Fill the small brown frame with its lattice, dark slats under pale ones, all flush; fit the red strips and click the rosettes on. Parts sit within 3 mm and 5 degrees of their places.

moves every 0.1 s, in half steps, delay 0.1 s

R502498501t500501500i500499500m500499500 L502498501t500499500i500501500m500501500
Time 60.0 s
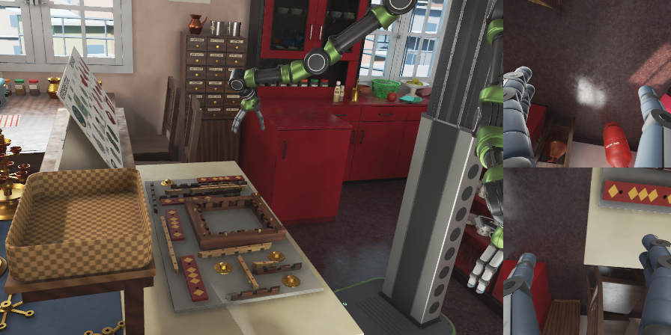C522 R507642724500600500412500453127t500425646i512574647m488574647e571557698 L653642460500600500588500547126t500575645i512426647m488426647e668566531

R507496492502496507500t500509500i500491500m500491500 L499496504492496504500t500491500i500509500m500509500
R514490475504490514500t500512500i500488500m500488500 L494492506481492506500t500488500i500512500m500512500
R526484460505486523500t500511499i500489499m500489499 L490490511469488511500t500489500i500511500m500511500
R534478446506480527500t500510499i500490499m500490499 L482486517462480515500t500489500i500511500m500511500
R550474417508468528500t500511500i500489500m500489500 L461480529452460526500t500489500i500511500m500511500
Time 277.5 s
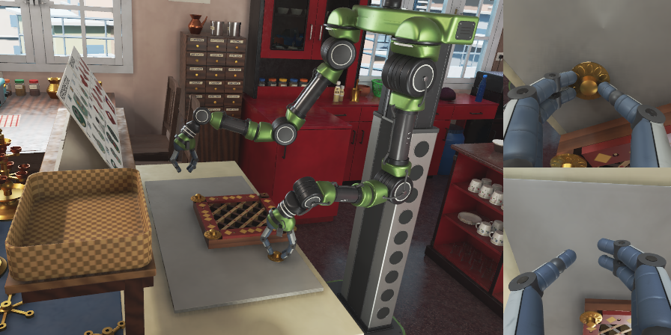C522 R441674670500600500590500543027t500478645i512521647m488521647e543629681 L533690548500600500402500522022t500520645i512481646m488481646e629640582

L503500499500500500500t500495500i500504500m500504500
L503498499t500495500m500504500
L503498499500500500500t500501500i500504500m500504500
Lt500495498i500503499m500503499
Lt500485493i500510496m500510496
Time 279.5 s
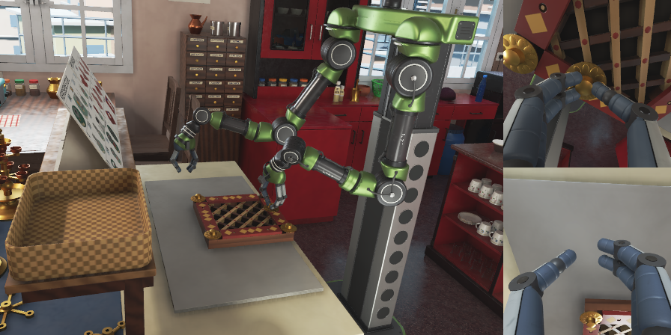C522 R441674670500600500590499543027t500478645i512521647m488521647e543629681 L528672606500600499433501574011t500513644i512485646m488485646e621640578

L490504652502538501500
L492508636502532501500
L491512617502526501500t500478489
L494516590502520501500
L495518566502514501500
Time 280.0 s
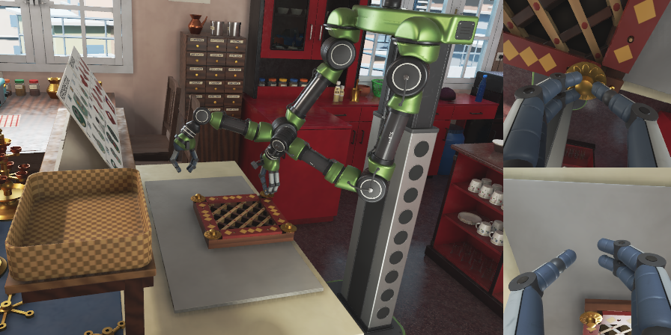C522 R441674671500600500590499543027t500478645i512521647m488521647e543629681 L526674635500600499453501588011t500513644i512486646m488485646e609639584

L500512540
L501506517502504501500
hold
hold
hold
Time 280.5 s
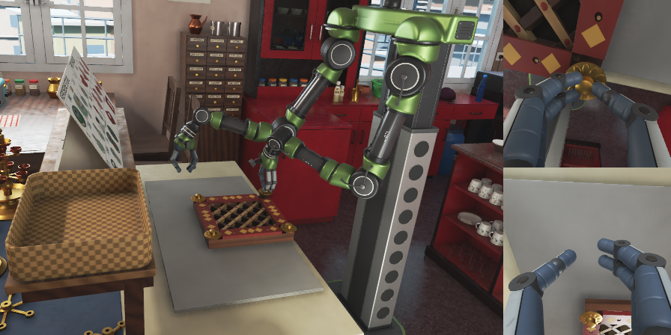C522 R441674671500600500590500543027t500478645i512521647m488521647e543629681 L526676642500600500458500591011t500513644i512486646m488485646e608639585

hold
hold
hold
L503498497
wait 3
L497502501
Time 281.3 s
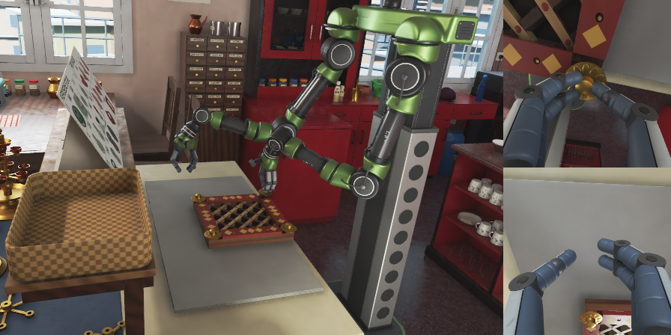C522 R441674671500600500590500543027t500478645i512521647m488521647e543629681 L526676641500600500458500591011t500513644i512486646m488485646e608639585

L494504504
L494510504
L497512501
L500518500
L503522499
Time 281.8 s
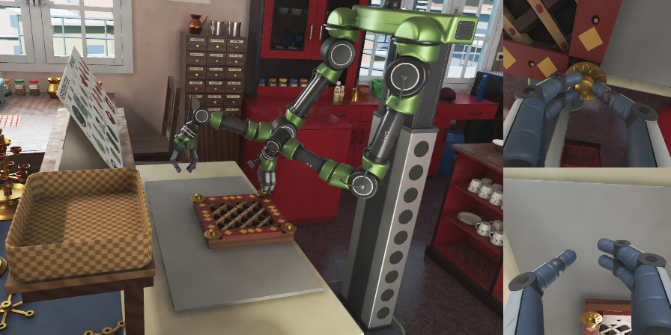C522 R441674671500600500590500543027t500478645i512521647m488521647e543629681 L525678642500600500458500591011t500513644i512486646m488485646e607639586

L503526499
L501526498
L501524496
L501530496t500477488i500518492m500519492
hold
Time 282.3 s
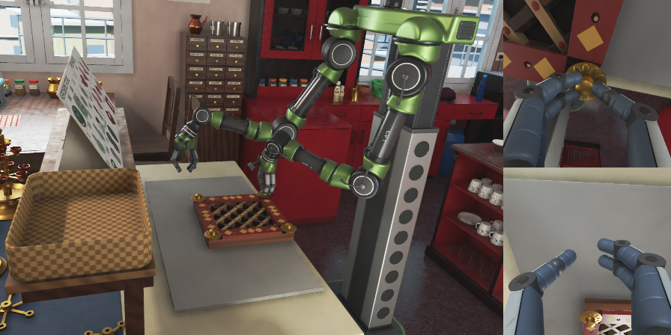C522 R442674670500600500590500543027t500478645i512521647m488521647e543629681 L525680642500600500457500591011t500514644i512486645m488485645e607639586

hold
L501518496
L501508496
L501500496
L501494496
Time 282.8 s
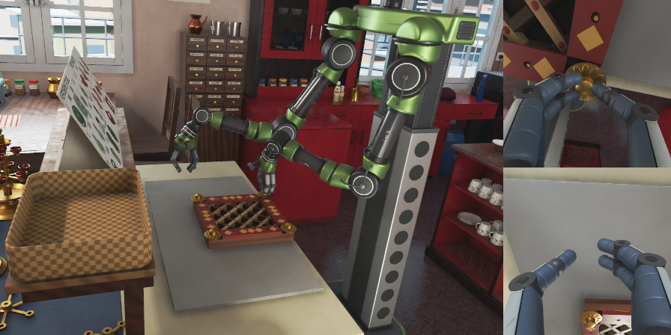C522 R441674671501600500590499543027t500478645i512521647m488521647e542629681 L525680642500600500458501591011t500513644i512486645m488485645e607639586

L501492496
hold
hold
hold
hold
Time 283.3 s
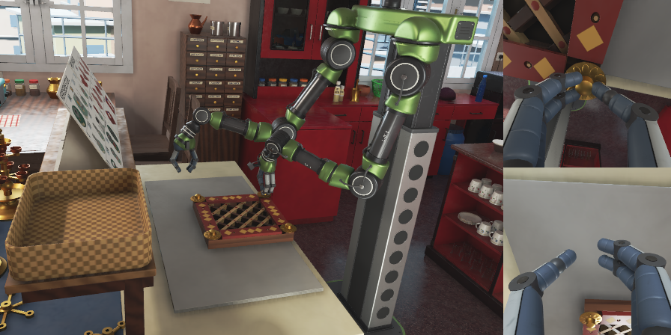C522 R441674671501600500590500543027t500478645i512521647m488521647e543629681 L525680642500600500458500591011t500513644i512486645m488485646e607639586

L503498499500500500500
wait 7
Rt500499500i500501500m500501500 Lt500478489i500517493m500518493
Rt500490500i500510500m500510500 L503496499502500501500t500489495i500509497m500509497
Rt500482500i500518500m500518500 L503494499504500501500t500501500i500500501m500500501
Rt500481500i500520500m500520500 L503490499t500502500i500498500m500498500
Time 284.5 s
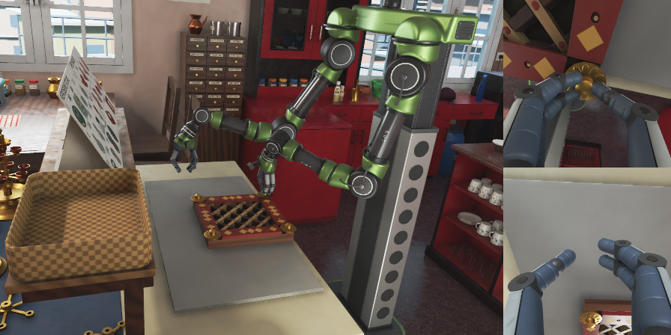C522 R441674671501600500590500543044t500469645i512529647m488529647e543629681 L525679642500600500458500591013t500515644i512485646m488484646e607639586

L503488499502500501500t500502500i500497500m500497500
Ri500507500m500507500 L503480499t500503499i500497499m500497499
L501472496t500509500i500491500m500491500
L505460478500496500500t500518501i500483500m500483500
L507450452500490500500t500524502i500477501m500477501
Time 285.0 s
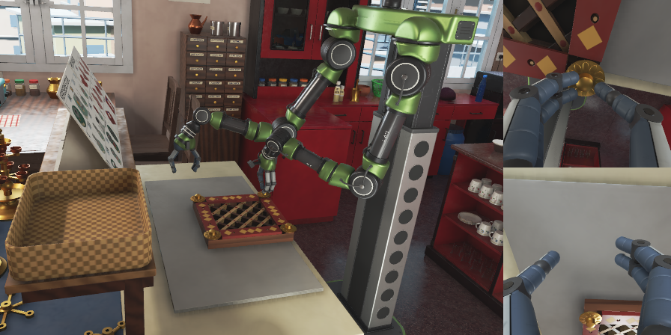C522 R441674671501600500590500543070t500456645i512543647m488543647e543629681 L525676642500600501458500591027t500522644i512478646m488477646e607639586

L514450410500482500500t500519501
L518456373500474500500m500490500
L522462347498466499500
L523466337498462499500
L524470335498458499500
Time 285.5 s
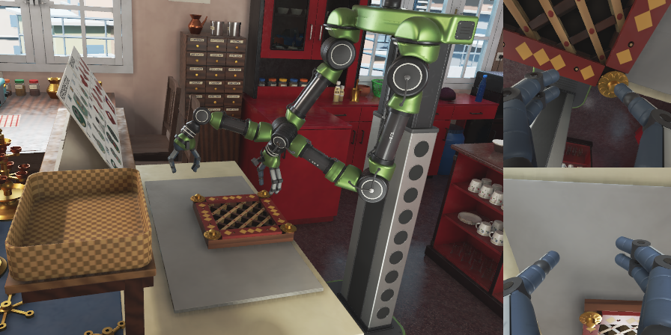C522 R441674670500600500590500543070t500456645i512543647m488543647e543629681 L528666617500600501441499581069t500544646i512458647m488457647e616640580

L524472335498454499500
L524474335498452499500
L525476333498450499500
L525478333498448499500
L525478333498446499500
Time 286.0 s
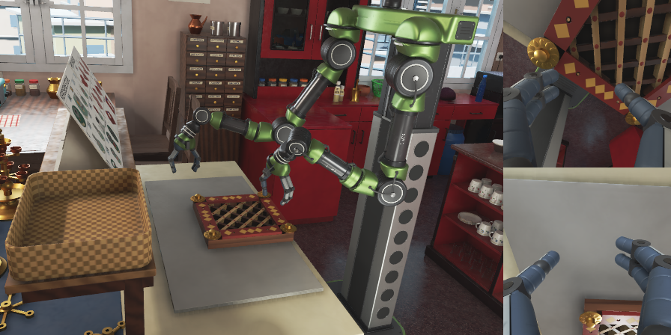C522 R441674670500600500590500543070t500456645i512543647m488543647e543629681 L532661583500600501418499557069t500544646i512458647m488457647e626640578

L523480337498446499500
L523482346496448499500
L520488361496454499500
L518492380496462499500
L514498406498470499500
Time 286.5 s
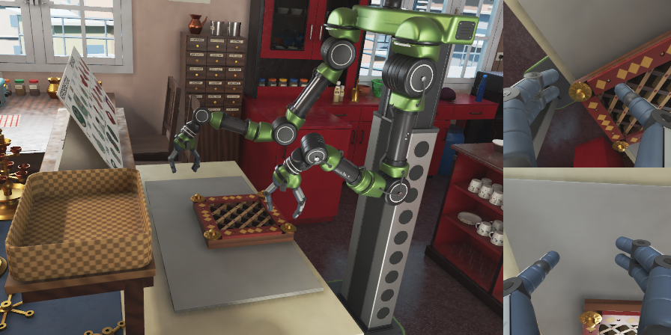C522 R441674670500600500590500543070t500456645i512543647m488543647e543629681 L536657555500600501404500527069t500544646i512458647m488457647e624640580

L511502428497478501500
L506502456497486501500
hold
hold
hold
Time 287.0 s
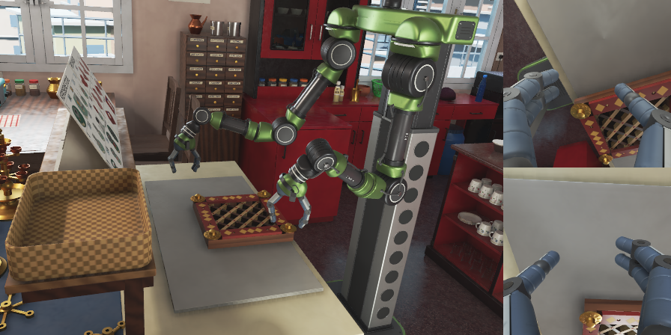C522 R441674670500600500590500543070t500456645i512543647m488543647e543629681 L538658543499600500401499515069t500544646i512458647m488457647e623640579

L502500501
hold
hold
hold
R503498499
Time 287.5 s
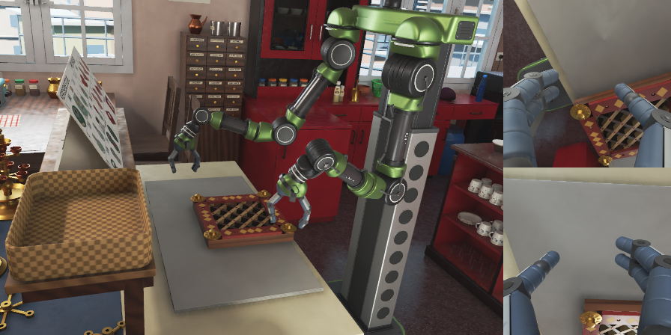C522 R441674670500600500590499543070t500456645i512543647m488543647e543629681 L538658543500600500401500515069t500544646i512458647m488457647e623640579

hold
hold
hold
hold
hold
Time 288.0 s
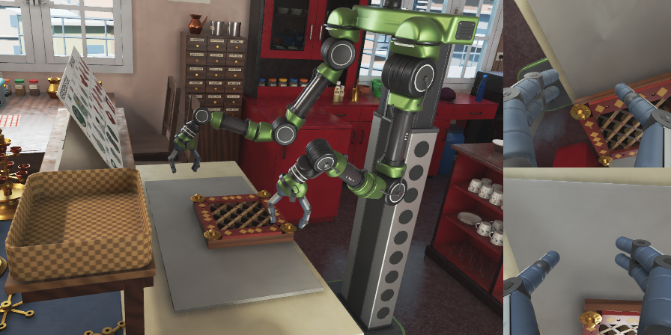C522 R441674670500600500590500543070t500456645i512543647m488543647e543629681 L538658543500600500401500515069t500544646i512458647m488457647e623640579

done
